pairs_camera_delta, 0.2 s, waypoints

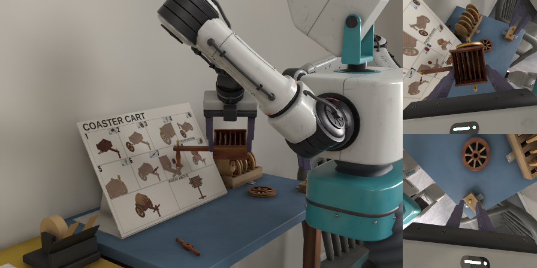R 309 90 1493, 15 97 20, -9 -19 98, 35. L 75 31 1305, 3 74 67, 100 1 -7, 88. Camera 492, -1 -98 -21

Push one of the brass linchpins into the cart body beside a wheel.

R: position x=+6 y=+10 z=+5 rotation rx=+1.5 ry=-0.7 rz=-1.6 | L: position x=+0 y=+0 z=+0 rotation rx=+0.1 ry=+0.1 rz=-0.1 grip=-13
